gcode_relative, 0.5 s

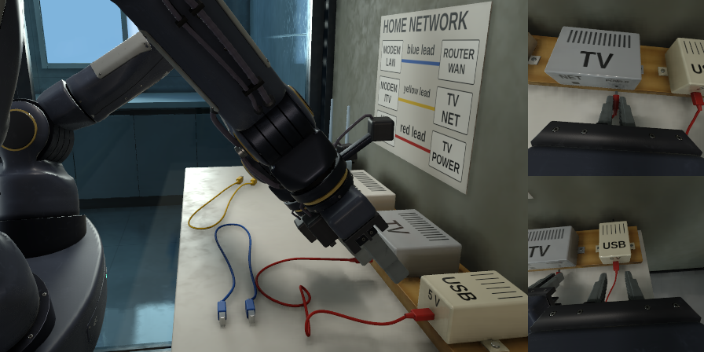R 536 -205 117, 64 -5 -77, -8 -100 0, 32. L 577 -48 50, 66 -6 -75, -9 -100 0, 11. Base. Camera 275 -657 372, 22 93 -28, 97 -23 0

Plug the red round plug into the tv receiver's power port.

T2 G91 G1 X7.3 Y-0.8 Z0.4 A-0.1 B-0.5 C-0.1 S0.3
